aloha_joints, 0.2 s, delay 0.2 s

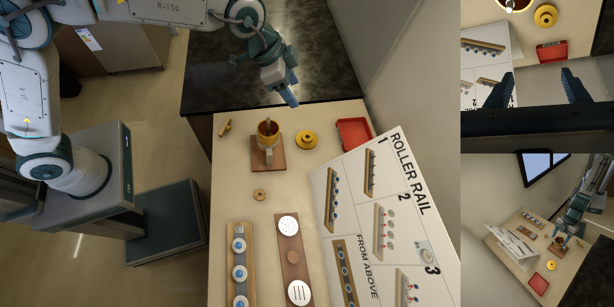R joints -11 34 -19 78 0 43 20, 736 -62 289, 45 -21 -87, 39 92 -2, 66. Torso joints 547. Camera 539 -401 706, 0 47 -88, 95 -26 -14
[-0.189, 0.585, -0.340, 1.356, 0.002, 0.745, 0.342, 0.60, 0.547]

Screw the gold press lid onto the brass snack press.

[-0.068, 0.729, -0.143, 1.204, -0.208, 0.791, -0.415, 0.60, 0.547]
